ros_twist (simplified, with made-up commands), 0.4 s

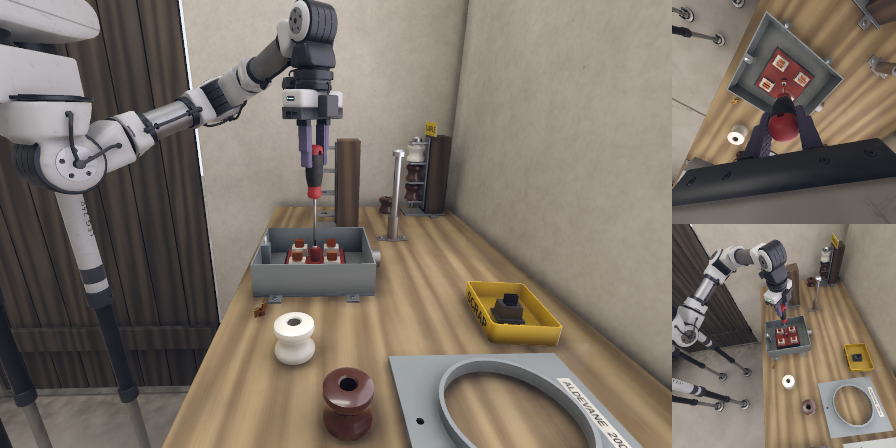R 681 35 237, -1 0 -100, 65 76 0, 31. Base. Camera 706 -598 330, 2 94 -33, 100 -2 1

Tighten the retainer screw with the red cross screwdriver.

twist: {linear: {x: 0.001, y: -0.001, z: 0.006}, angular: {x: 0.00, y: 0.00, z: 1.68}}
gripper: {position: 0.021}
cmd_vel: {linear: {x: 0.000, y: 0.000}, angular: {z: 0.000}}
